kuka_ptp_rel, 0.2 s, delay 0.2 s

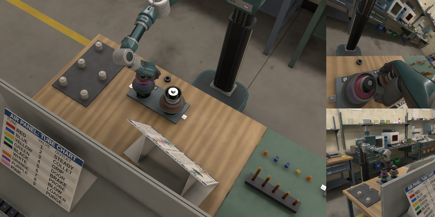R joints 82 20 -84 29 114 -106 -122, 623 -168 1026, 0 0 -100, -70 71 0, 47, tips 12 17 124, 24 79 126, 7 80 125, -10 40 66, -21 39 60. Torso joints 797. Base. Camera 1510 443 2506, -45 -26 -85, -55 83 4

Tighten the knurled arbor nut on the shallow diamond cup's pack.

PTP_REL {A1 -0.07, A2 0.51, A3 0.15, A4 0.75, A5 -0.08, A6 0.02, A7 0.27}
GRIP(50.0)
SET_base({forward -0.1, left -0.1, turn_left -0.05})
